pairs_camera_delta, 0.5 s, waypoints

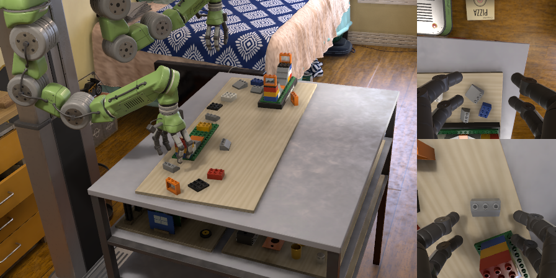R -112 46 1727, 7 87 48, -74 -28 61, 72, tips 18 -44 147, 18 44 147, -18 43 146, -18 -43 146. L 39 -402 2274, 7 87 48, 39 -47 79, 64, tips 19 40 146, 18 -40 146, -18 -41 147, -18 41 147. Base. Camera 923, -7 -87 -48

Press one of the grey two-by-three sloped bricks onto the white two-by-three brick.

R: position x=+0 y=+12 z=+5 rotation rx=+0.1 ry=+0.2 rz=+0.0 grip=-7 thumb thumb_x=+0 thumb_y=+6 thumb_z=+0 index index_x=+0 index_y=-5 index_z=+0 middle middle_x=+0 middle_y=-6 middle_z=+0 ring ring_x=+0 ring_y=+6 ring_z=+0 | L: position x=+0 y=+0 z=+1 grip=+1 thumb thumb_x=+0 thumb_y=+0 thumb_z=+0 index index_x=+0 index_y=+0 index_z=+0 middle middle_x=+0 middle_y=+0 middle_z=+0 ring ring_x=+0 ring_y=+0 ring_z=+0 | base forward=+0 left=+0 turn_left=+0.0
